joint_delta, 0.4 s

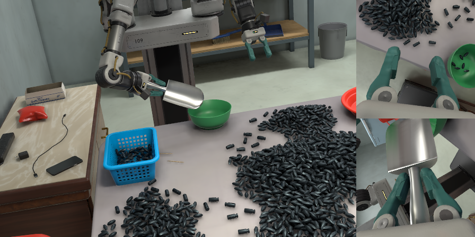R joints -14 69 -28 77 -109 -98 -67, 467 -68 158, -38 79 -48, 24 -42 -88, 15. L joints 10 19 -12 143 153 22 19, 412 291 199, 61 11 -79, 17 -98 0, 44. Torso joints 643. Camera 1940 -99 717, -91 5 -42, 11 99 -13

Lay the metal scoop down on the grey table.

R500470477539472555315485
